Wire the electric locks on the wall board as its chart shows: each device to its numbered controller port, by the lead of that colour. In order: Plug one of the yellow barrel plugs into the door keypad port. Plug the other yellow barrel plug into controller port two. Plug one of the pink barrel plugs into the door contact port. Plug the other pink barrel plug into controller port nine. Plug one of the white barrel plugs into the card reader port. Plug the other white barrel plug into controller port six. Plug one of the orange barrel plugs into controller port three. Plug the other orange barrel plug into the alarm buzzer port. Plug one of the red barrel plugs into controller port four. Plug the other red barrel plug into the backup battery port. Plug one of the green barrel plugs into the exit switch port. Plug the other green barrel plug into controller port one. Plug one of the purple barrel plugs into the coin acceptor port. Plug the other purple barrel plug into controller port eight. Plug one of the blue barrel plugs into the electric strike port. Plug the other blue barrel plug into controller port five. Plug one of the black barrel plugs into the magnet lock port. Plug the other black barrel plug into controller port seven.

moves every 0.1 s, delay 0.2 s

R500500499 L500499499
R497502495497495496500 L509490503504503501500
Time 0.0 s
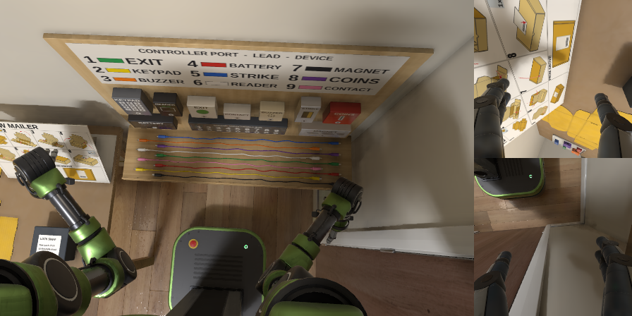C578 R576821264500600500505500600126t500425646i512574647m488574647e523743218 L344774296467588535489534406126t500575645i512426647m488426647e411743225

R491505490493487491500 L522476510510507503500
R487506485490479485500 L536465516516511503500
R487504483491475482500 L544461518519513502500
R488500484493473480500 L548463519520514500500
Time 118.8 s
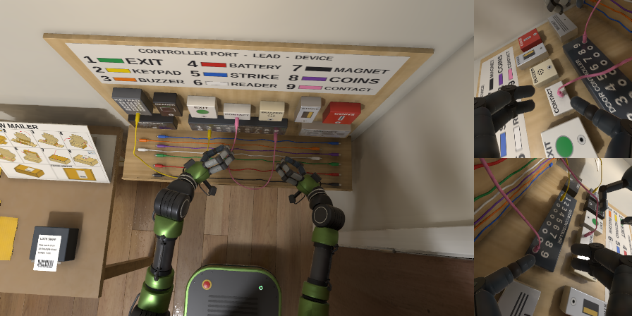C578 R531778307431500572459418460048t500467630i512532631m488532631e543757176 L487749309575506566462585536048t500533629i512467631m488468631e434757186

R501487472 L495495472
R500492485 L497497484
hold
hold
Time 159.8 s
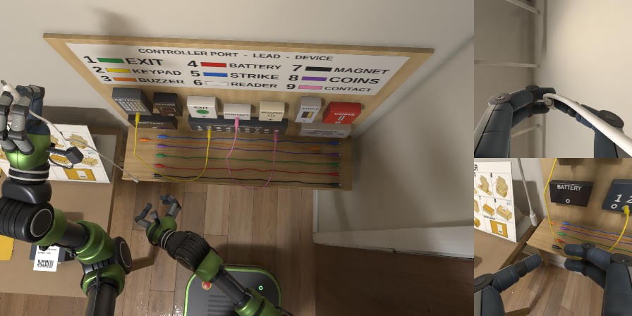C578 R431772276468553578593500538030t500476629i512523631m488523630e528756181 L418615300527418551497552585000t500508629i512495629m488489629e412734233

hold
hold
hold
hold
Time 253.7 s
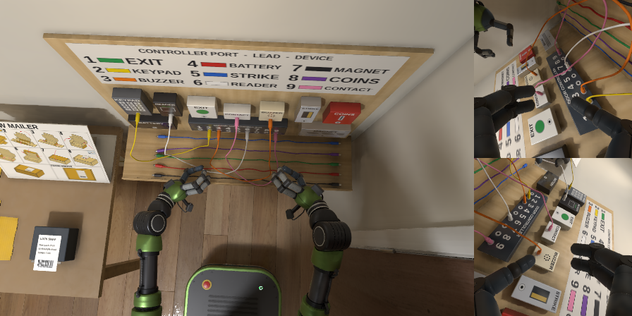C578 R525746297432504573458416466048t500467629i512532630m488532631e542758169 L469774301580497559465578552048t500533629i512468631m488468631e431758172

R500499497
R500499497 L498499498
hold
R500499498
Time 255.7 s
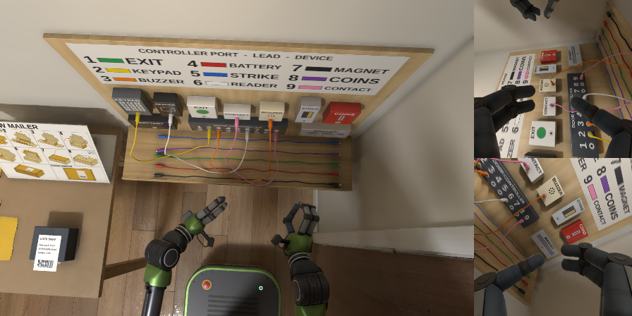C578 R541753272516511598549413502022t500480629i512519630m488519630e542751134 L487761276576486564502598519048t500533629i512468631m488468631e427755152

R525505499489533532500 L569500495467498482500
R526504499490533532500 L569501495466497484500
R526505499490533532500 L567508495466497487500
R526504500490533532500 L564516496466496489500
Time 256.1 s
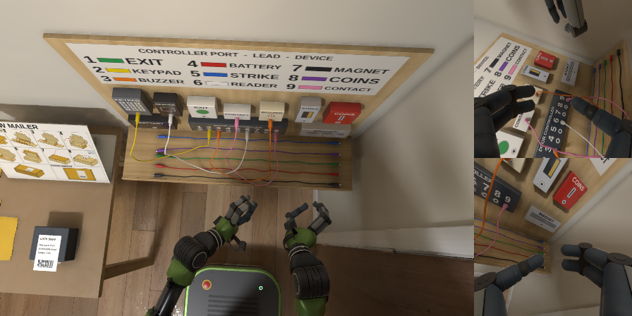C578 R550755272542535584576436488022t500480629i512519630m488519630e542753141 L510761274571493570526595484048t500533629i512468631m488468631e425756161

R526505500490534531500 L560527496467496492500
R526505500491534531500 L553533496470497494500
R526506502491535530500 L536526497479498497500
R526508504491535530500 L519514498
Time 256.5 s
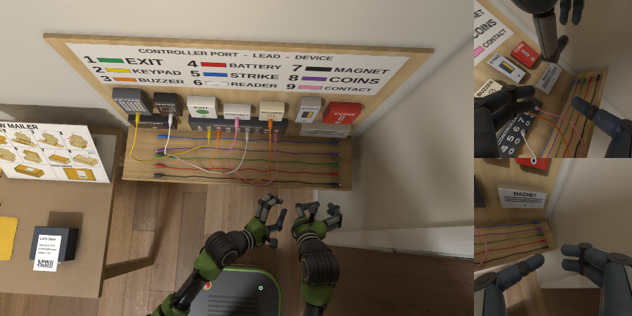C578 R559758272552561559585464462022t500480629i512519630m488519630e541756154 L531768273567512573539578451048t500533629i512468631m488468631e431758174

R527512507491535530500
R527515510492535529500
R527520514492535529500
R526524519493536529500
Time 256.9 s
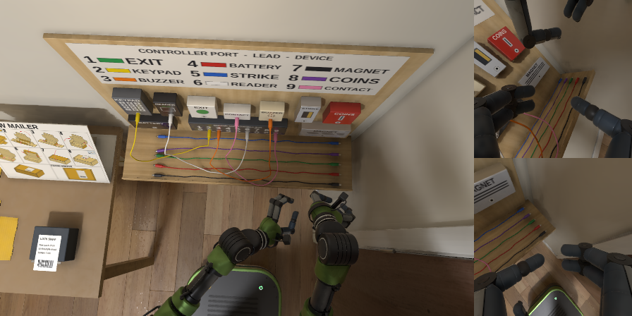C578 R570763274543586528569489429022t500480629i512519630m488519630e542757173 L538774273566521572542570442048t500533629i512468631m488468631e436757179

R526531524493536528500
R524536529494536527500
R521542533495534525500
R516545535497532521500
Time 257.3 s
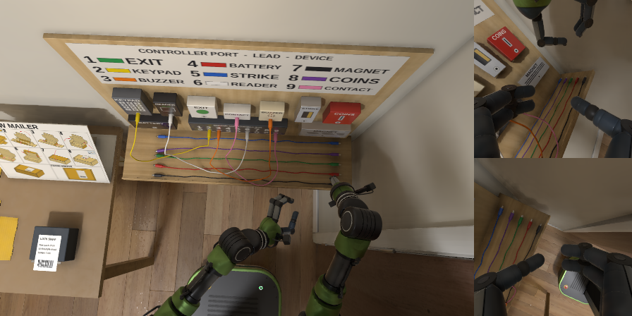C578 R578773281519598506536499407022t500480629i512519630m488519630e548755188 L538774273566521572541570441048t500533629i512468631m488468631e436757179

R507548537498525514500
R499550539500519507500
R493551540501513501500
R491548538501510499500
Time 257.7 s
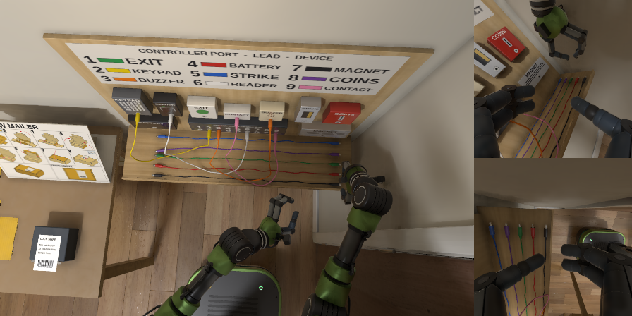C578 R581789294499600499504499400022t500480629i512519630m488519630e553752198 L538774273566521572541570441048t500533629i512468631m488468631e436757179

R492534526
hold
R497505504
L499499498
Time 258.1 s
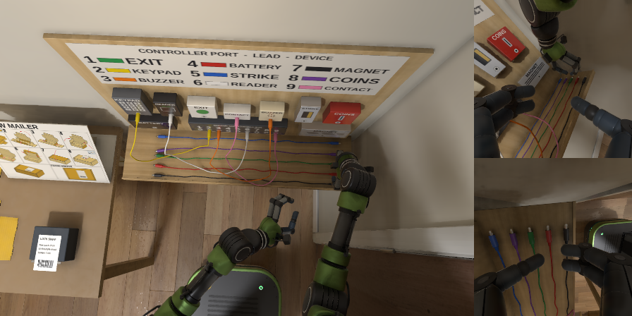C578 R579802304499600499495499400022t500480629i512519630m488519630e553750204 L538774273566521572541570441048t500533629i512468631m488468631e436757179

R499500499501500499500
hold
R499499499
hold
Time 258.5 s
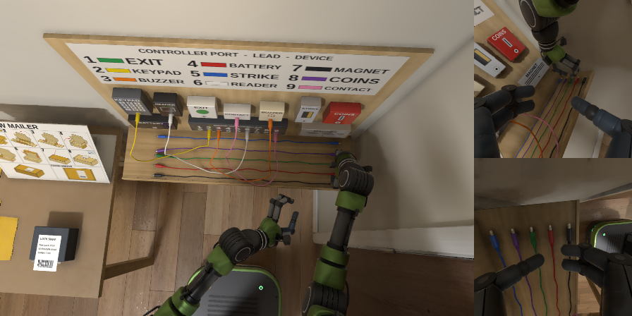C578 R579803304500600500495500400022t500480629i512519630m488519630e552750204 L538774273567521572541570442048t500533629i512468631m488468631e436757179

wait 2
R499499500 L499499500
R499499501
L499500500
hold
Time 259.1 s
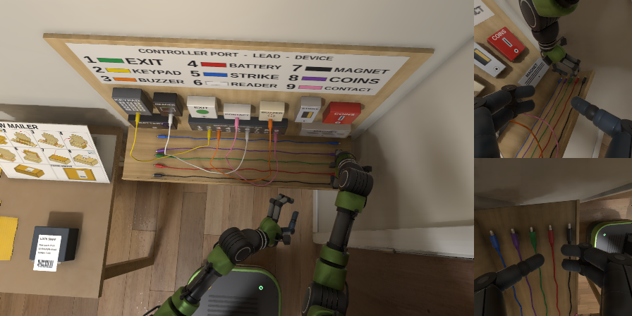C578 R579802304500600500495500400022t500480629i512519630m488519630e552750204 L538774273567521572541570442048t500533629i512468631m488468631e436757179

hold
hold
R501508498493500500500
R503517498485500501500
R504524499481500501500
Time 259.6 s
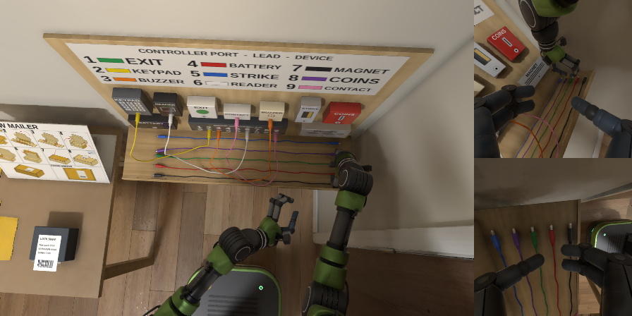C578 R579803304500600500495500400022t500480629i512519630m488519630e552750204 L538774273567521572541570442048t500533629i512468631m488468631e436757179

R504524499482500501500
R502520498487500501500
R501515498
R499512498
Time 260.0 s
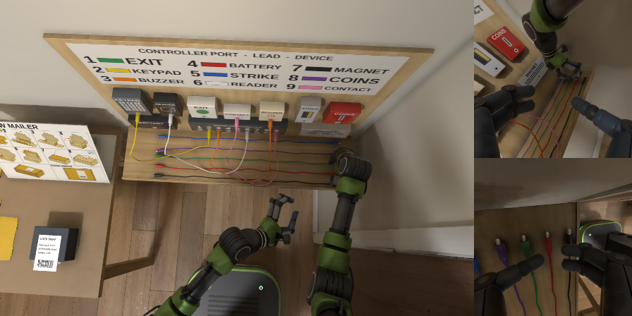C578 R581811304499598478495478403022t500480629i512519630m488519630e556743216 L538774274566521572541570441048t500533629i512468631m488468631e436757179

R499511498
R499507499
hold
hold
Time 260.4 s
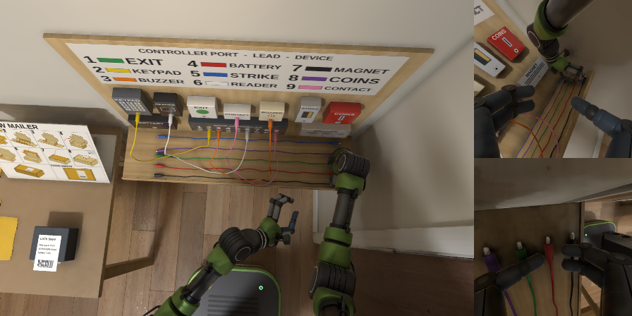C578 R581815303498597476495476403022t500480629i512519630m488519630e556742218 L538774273567521572541570442048t500533629i512468631m488468631e436757179

Rt500503500i500496500m500496500
Rt500504500i500495500
Rt500504501i500495500m500496500
Rt500503501i500495500m500496500 L499499499
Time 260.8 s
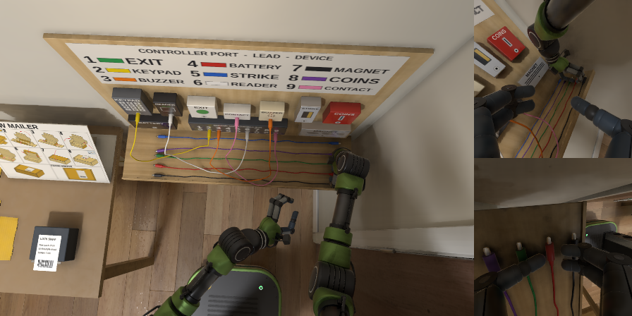C578 R581815304499597476495476403018t500482628i512517630m488517630e556742218 L538774273567521572541570442048t500533629i512468631m488468631e436757179

Rt500503501i500495500m500496500
Rt500504501i500495500m500496500
Rt500499501i500495500m500496500
Ri500495500m500496500
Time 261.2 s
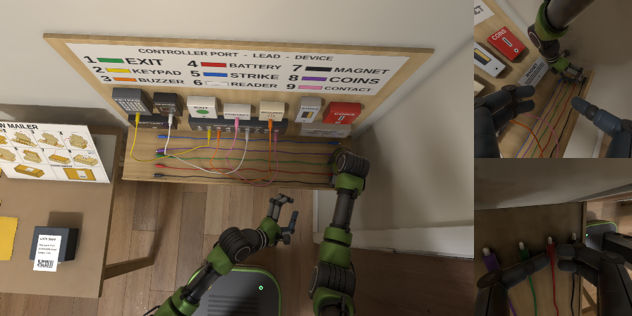C578 R581815304499597476495476403007t500488629i512511631m488512630e556742218 L538774273567521572541570441048t500533629i512468631m488468631e436757179

Ri500500499m500496501
Ri500501499m500495500
Ri500499499m500501500
Rt500502499i500497499m500500499
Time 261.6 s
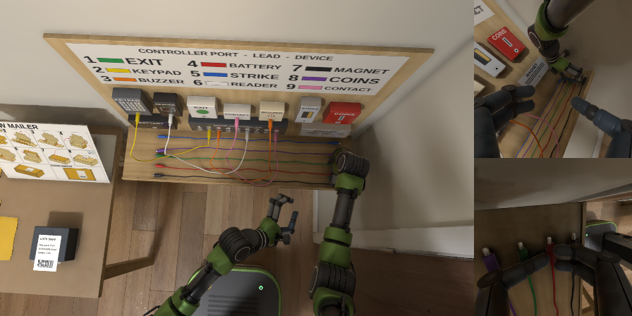C578 R581815304499597476495476403005t500487629i512509631m488508631e556742218 L538774273567521572541570442048t500533629i512468631m488468631e436757179

Rt500503498i500496499m500499498
R500501499t500503499
R500502500
hold
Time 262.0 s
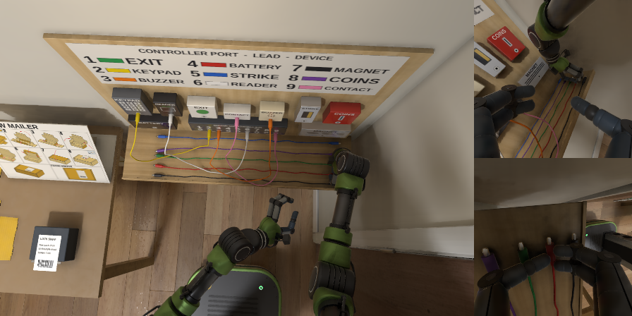C578 R581816304499597476495476403003t500488628i512509630m488508630e556742218 L538774273567521572541570441048t500533629i512468631m488468631e436757179

Rt500501500i500496498
R500501503
R500501506
R500502508
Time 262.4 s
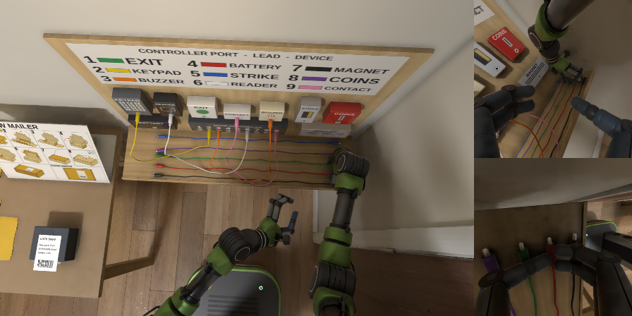C578 R581816304499597476495476403003t500489628i512509631m488508630e556742218 L538774273567521572541570442048t500533629i512468631m488468631e436757179

R500502508500500500500
R500502507502500500500
R500502506505499500500
R499503504509498500500
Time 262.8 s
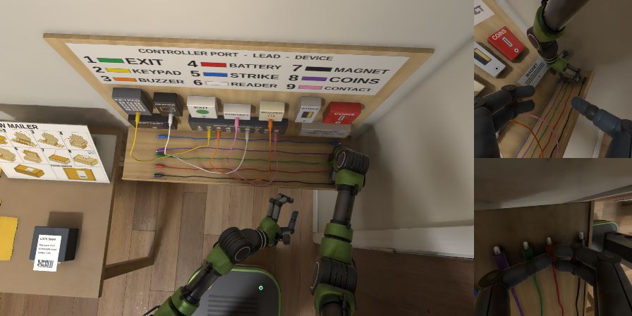C578 R581816307499597477495477403002t500489627i512509631m488508630e557740221 L538774273567521572541570442048t500533629i512468631m488468631e436757179

R499503502513497499500t500499501i500495497
R499502500515497499500
R499501500516497499500i500496498
Rt500501500i500499500m500499500
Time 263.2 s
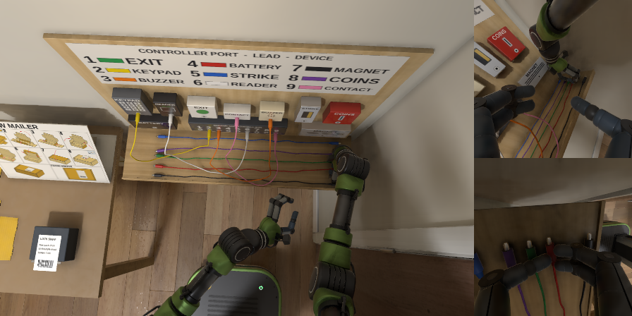C578 R581816309499599488498488401003t500489628i512509631m488508630e556742218 L538774273567521572541570441048t500533629i512468631m488468631e436757179

R500500500506499500500t500500499i500501500m500501500
R500496500t500499499i500503500m500503500
R499492500t500497500i500504500m500504500
R499487500t500495500i500505500m500505500
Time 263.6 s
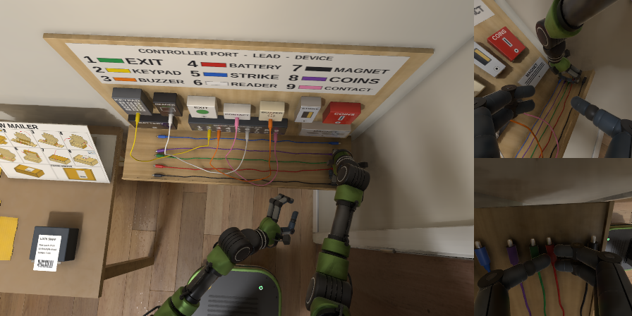C578 R581816309500600499500499400004t500488627i512510631m488509630e555747210 L538774273567521572541570442048t500533629i512468631m488468631e436757179

R498483499t500493501i500509500m500509500
R497479499500502500500t500494501i500507500
R495476499500503500500t500496501
R495474499500503500500t500498501
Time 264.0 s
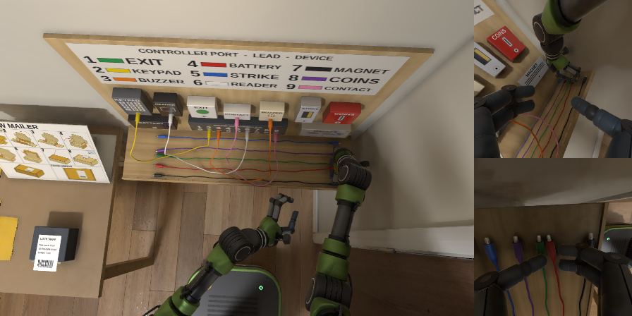C578 R581812309500600500500500400017t500482628i512517630m488516630e555747210 L538774273567521572541570441048t500533629i512468631m488468631e436757179

R495475499500503500500
R496482499t500499501
hold
R499495500500501500500
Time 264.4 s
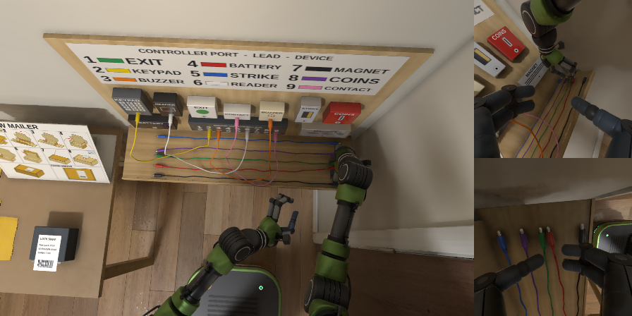C578 R579803309500600500496500400023t500479629i512520631m488519630e553748209 L538774273567521572541570441048t500533629i512468631m488468631e436757179

hold
hold
R499499499
R500504498500497500500t500501500i500499500
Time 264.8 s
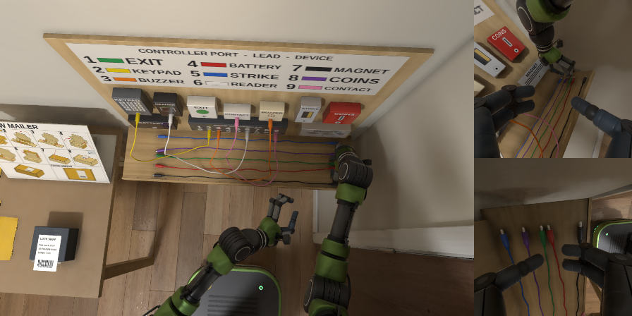C578 R579802309500600500495500400023t500479629i512520631m488519630e553748209 L538774273567521572541570441048t500533629i512468631m488468631e436757179

R503512498500492500500
R504519498500489500500
R504521499501490500500
R502520499
R500518498
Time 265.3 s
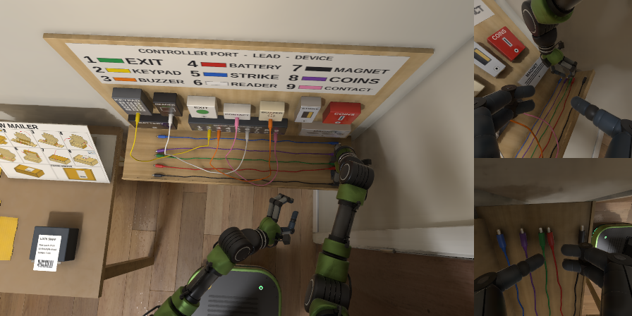C578 R580807309500600500503500400022t500480629i512519630m488519630e555747209 L538774273567521572541570441048t500533629i512468631m488468631e436757179

R499515498500499499500
R499513498
R499512499
R499512499
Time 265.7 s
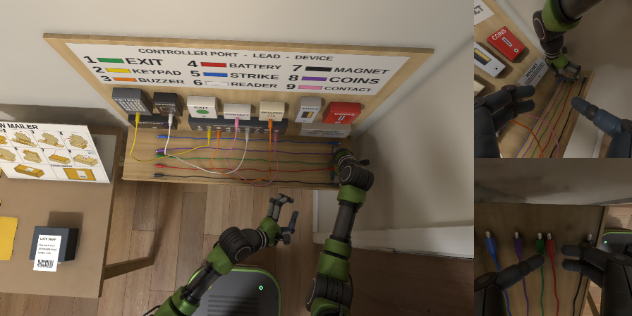C578 R581813309500600500507500400022t500480629i512519630m488519630e555747210 L538774273567521572541570441048t500533629i512468631m488468631e436757179

R499511500
R499509500t500497502
R499508500t500495503
R499508499
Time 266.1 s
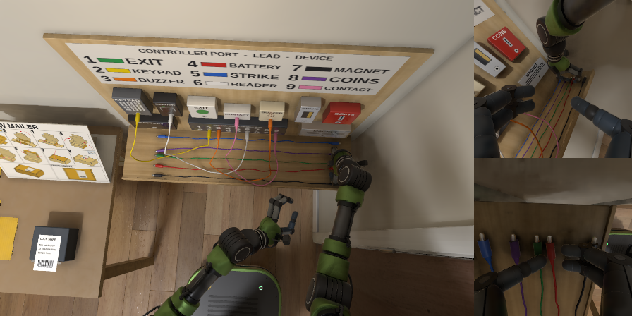C578 R581815309501600501507501400019t500484626i512519630m488519630e555747210 L538774273567521572541570442048t500533629i512468631m488468631e436757179

Rt500500504i500495500m500496500
hold
Ri500495500m500496501
Rt500499505i500495500m500496501
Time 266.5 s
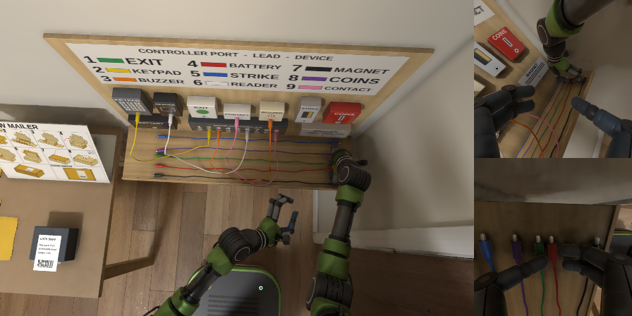C578 R581815310501600502507502400016t500485625i512518631m488519630e555746211 L538774273567521572541570442048t500533629i512468631m488468631e436757179

Rt500497502i500495500m500495500
Ri500495500m500495500
R500501498i500501500m500495500
Rm500495500
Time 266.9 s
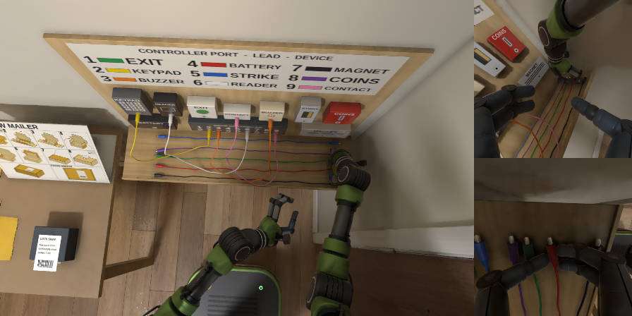C578 R580817310500600500507500400009t500487628i512512631m488514631e555746211 L538774273567521572541570441048t500533629i512468631m488468631e436757179

Rm500495500
Rt500499501i500498500m500500499
Rt500502500i500496499m500500499
hold
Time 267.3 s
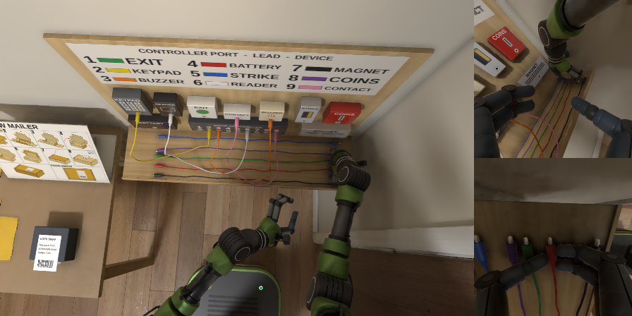C578 R581817309500600500507500400008t500486628i512513630m488509631e555746211 L538774273567521572541570442048t500533629i512468631m488468631e436757179

hold
Rm500498499
R499499498
R499497498i500497499
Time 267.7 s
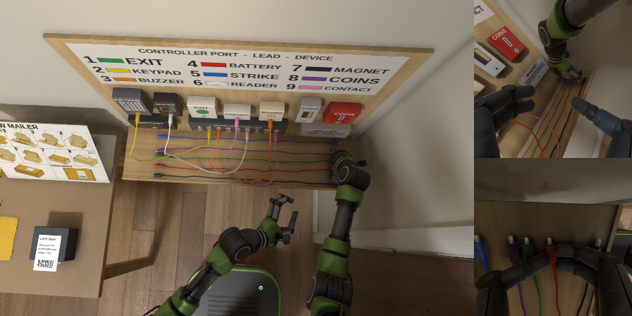C578 R580817310500600500507500400007t500487628i512511630m488510630e555746211 L538774273567521572541570442048t500533629i512468631m488468631e436757179

R499494498
R500492499
R500490499
R499490499t500503498
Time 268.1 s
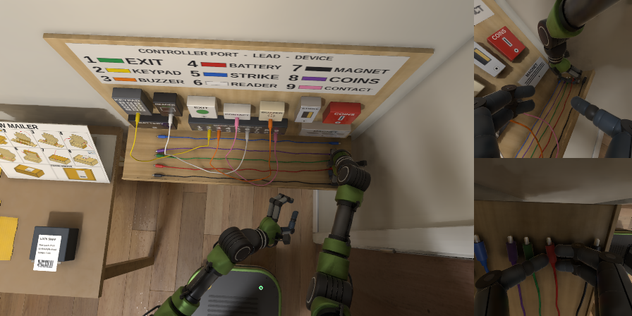C578 R580817309500600500507500400007t500486629i512510630m488509630e555747210 L538774273567521572541570441048t500533629i512468631m488468631e436757179

R499492498
hold
hold
hold
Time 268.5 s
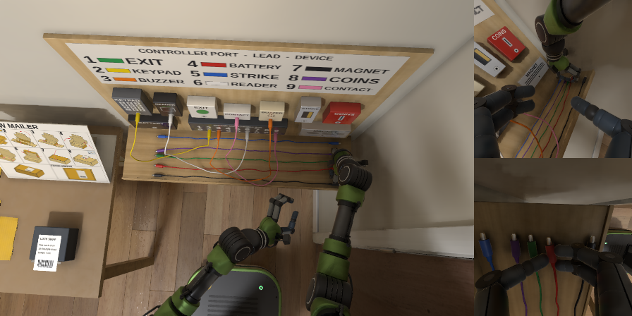C578 R581814309500600500507500400006t500486628i512510630m488509630e555747210 L538774273567521572541570441048t500533629i512468631m488468631e436757179

R500490495500500496500
R500480492501500492500
R500472489501500489500
R499468488501499487500
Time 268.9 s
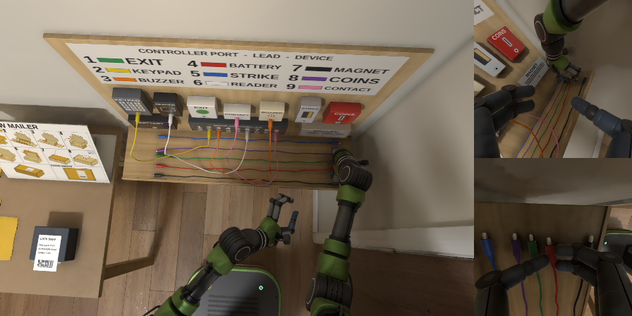C578 R581812309502600500507500400006t500486628i512510630m488509630e554748208 L538774273567521572541570441048t500533629i512468631m488468631e436757179

R500467487501499486500
R500466488501499486500
R500467488501500486500
R501467488501500486500
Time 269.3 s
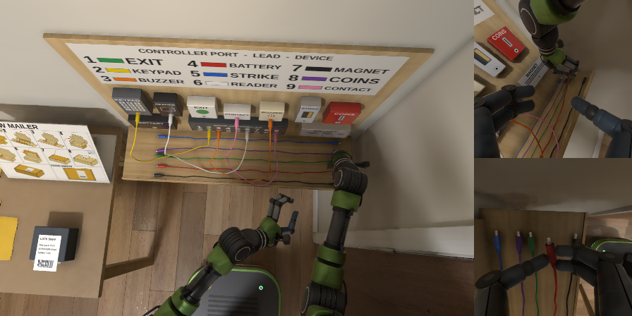C578 R581803305515599502508500400006t500486628i512510630m488509630e551750203 L538774273567521572541570442048t500533629i512468631m488468631e436757179

R501467488501500485500
R500467487500500485500
R500463489501500486500
R499460489502500487500
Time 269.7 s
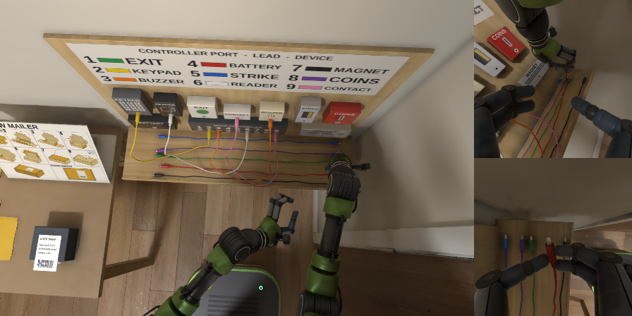C578 R582792302531595503509501400006t500486628i512510630m488509630e548752198 L538774273567521572541570441048t500533629i512468631m488468631e436757179

R499456491503500488500
R498453491504500488500
R498451492505500488500
R498451492505500489500
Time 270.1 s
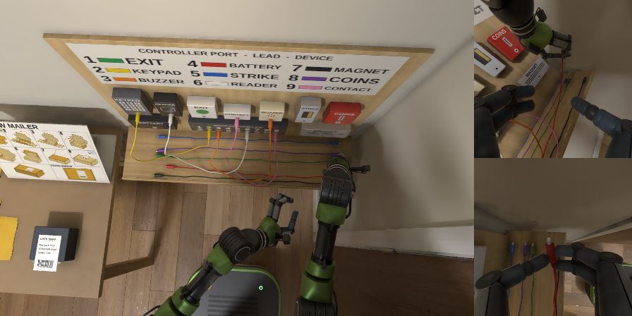C578 R583779298545589506509502400006t500486628i512510630m488509630e546754195 L538774273567521572541570441048t500533629i512468631m488468631e436757179

R498451492505500489500
R498450492505501489500
R498451492505501488500
R498450492505501488500
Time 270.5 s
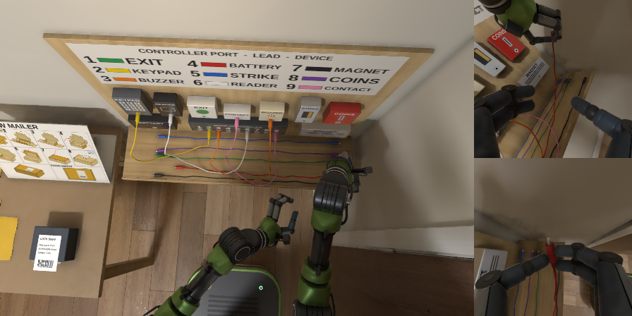C578 R582763296557582511510507401006t500486628i512510630m488509630e544754194 L538774273567521572541570442048t500533629i512468631m488468631e436757179

R498451492504500488500
R498451492504500489500
R498451492504500489500
R498451491505501489500
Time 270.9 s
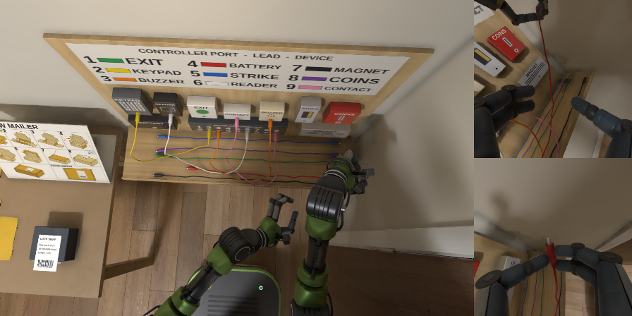C578 R582746294567573515510511401006t500486628i512510630m488509630e543754195 L538774273567521572541570441048t500533629i512468631m488468631e436757179

R498450492505501488500
R498453492505501489500
R499466494503500492500m500499500
R499482496502500496500
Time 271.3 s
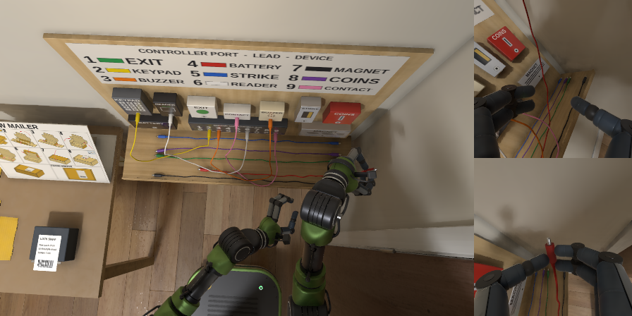C578 R582729291576562519512515402006t500486628i512510630m488509630e541753198 L538774273567521572541570441048t500533629i512468631m488468631e436757179

hold
hold
hold
hold
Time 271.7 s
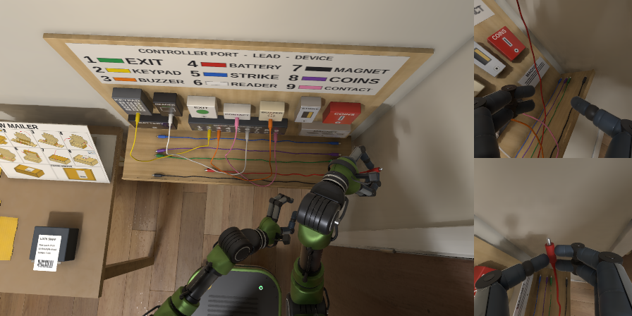C578 R582721290580557520513517402006t500486628i512510630m488510631e541752199 L538774273567521572541570441048t500533629i512468631m488468631e436757179

hold
hold
R500500499
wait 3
L509488507498501497500
L519477516495501494500
L527469523494502492500
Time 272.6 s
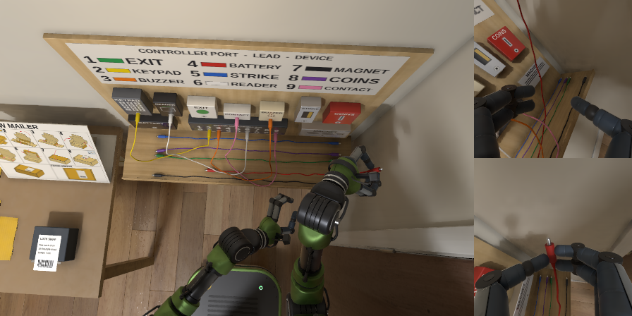C578 R582721290580557520513517402006t500487628i512510630m488510631e541752199 L538774273567521572541570441048t500533629i512468631m488468631e436757180

L529467525494502492500
L529466525494502492500
L528466525494502492500
L529470525494502492500
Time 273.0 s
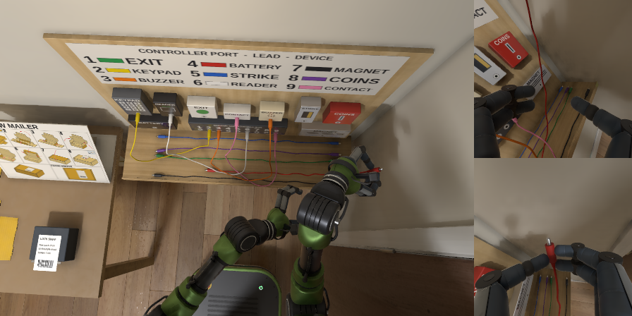C578 R582721290580557520513517402006t500487628i512510630m488510631e541752199 L545766280569520569545563437048t500533629i512468631m488468631e443756187

L530474525495502493500
L530484526
L531493526
L531500527
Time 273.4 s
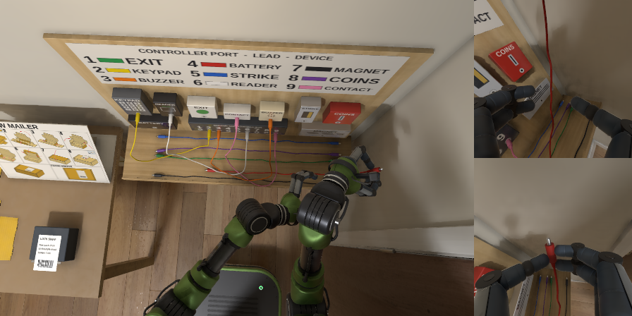C578 R582721290580557520513517402006t500487628i512510630m488510631e541752199 L557755290573518566550553431048t500533629i512468631m488468631e454751201

R499500499500500501500 L531502526
R500504498499497506500 L530503527
R501508498498494513500 L527502525501500501500
R502511498498492518500 L514499517505499504500
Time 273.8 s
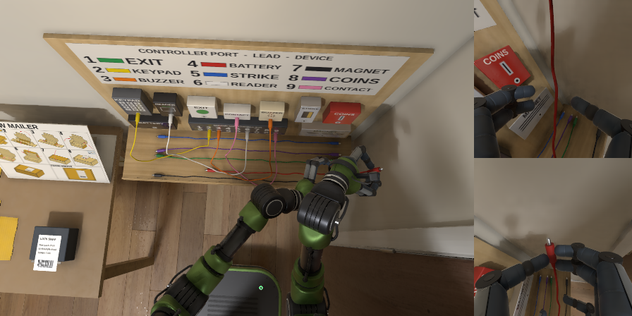C578 R582721290580557520513517402006t500487628i512510630m488510631e541752199 L566754298573517566550552431048t500533629i512468631m488468631e461746208

R503512498498492520500 L499496506509498508500
R502512498498492520500 L487495499513498512500
R502512498497491520500 L482493496515498513500
R502512498497491520500 L481493496515498513500
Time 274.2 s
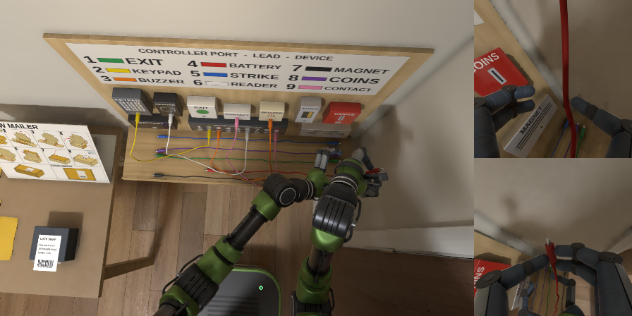C578 R583725290567570524517518403006t500487628i512510630m488510631e544752200 L573755305572517567548557434048t500533629i512468631m488468631e467741214

R502514498497491520500 L482493496515498513500
R501516499497491520500 L482494496515498513500
R499519499496491520500 L483492496515498513500
R495522500495491519500 L482487497514497513500
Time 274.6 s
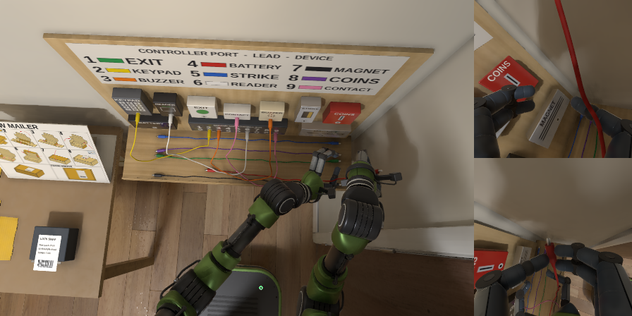C578 R583730290546584527522519404006t500487628i512510630m488510631e549751202 L567753304568516571539574446048t500533629i512468631m488468631e464744210

R491525500494491518500 L483481498512495513500
R488527501493491516500 L483478500510494513500
R487528502493492515500 L484476500509493512500
R487528502493492515500 L484475501509493512500
